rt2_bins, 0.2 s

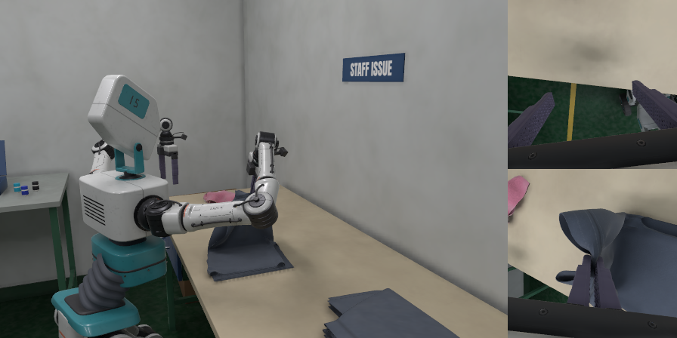R 453 -209 1009, 18 46 -87, -32 -81 -49, 7. L 438 366 981, 0 -1 -100, -13 -99 1, 128. Base. Camera -563 -1328 1441, 66 72 -21, 74 -68 -2

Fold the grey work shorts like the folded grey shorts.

0 119 106 127 146 121 127 245 128 128 128 128 128 128 0 128 128 128
